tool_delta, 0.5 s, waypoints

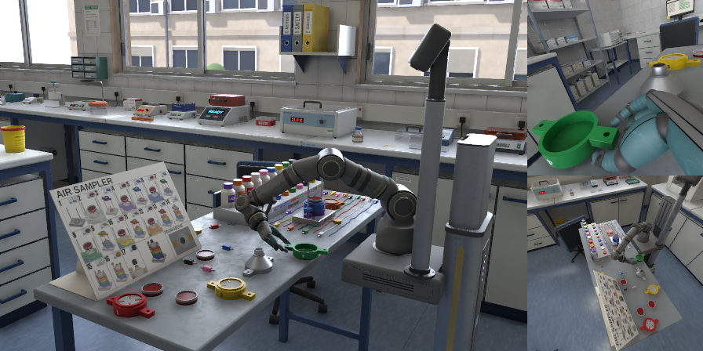R 80 584 1462, 82 53 -23, -28 0 -96, 24, tips 13 14 104, 13 65 105, 5 37 63. Base. Camera 606, 0 24 97, 100 -1 0

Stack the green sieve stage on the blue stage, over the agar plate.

R500500500500500500489t500507500i500492500m500500500 B500500500
